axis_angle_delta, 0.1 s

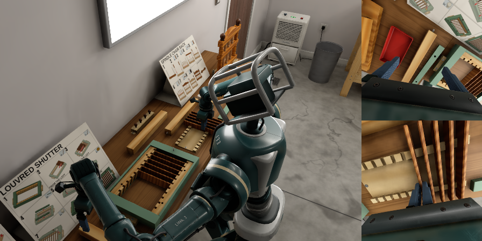R 329 -342 37, 0 0 -100, -1 -100 0, 6. L 410 413 186, 1 0 -100, 26 -97 0, 110. Base. Camera -104 829 1075, 34 -70 -63, -89 -46 3

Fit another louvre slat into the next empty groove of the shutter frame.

right position: 0.0 0.0 1.3; gripper: 0.0
base: 0.0 0.0 0.0
